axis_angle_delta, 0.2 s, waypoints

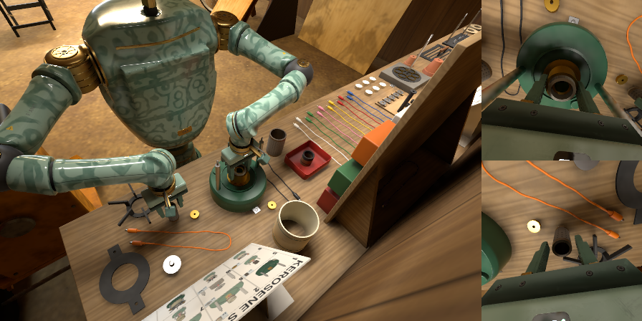R 402 -189 71, 0 0 -100, 0 -100 0, 50. L 425 51 102, 1 0 -100, 0 -100 0, 54. Base. Camera 782 -257 746, -47 41 -78, 60 80 6

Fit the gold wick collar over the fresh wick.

right position: -0.1 -0.1 0.1; rotation: 0.00 0.08 -1.00 0.5; gripper: 2.6
left position: 0.0 0.0 0.0; gripper: 7.0
base: 0.0 0.0 0.0
